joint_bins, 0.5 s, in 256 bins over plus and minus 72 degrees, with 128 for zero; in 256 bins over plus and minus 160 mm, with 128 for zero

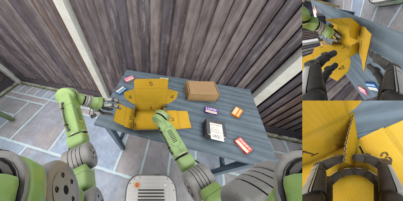R joints -24 -26 62 54 0 -75 164, 548 -80 792, 55 -12 -83, -37 -92 -12, 0, tips 18 -8 130, 18 7 128, -18 6 128, -18 -5 128. L joints 28 -12 74 42 102 -141 -44, 509 227 948, 18 -70 -70, -1 71 -71, 78, tips 18 47 147, 18 -47 147, -18 -47 147, -18 46 147. Torso joints 709. Base. Head 0 52. Camera 103 0 1549, 62 0 -79, 0 -100 0

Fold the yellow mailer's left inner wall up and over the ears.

128 128 128 128 128 128 128 0 128 128 128 128 128 128 128 128 128 128 128 128 132 132 127 124 130 125 126 156 128 128 128 128 128 128 128 128 128 128 128 128 128 128 128 128 128 128
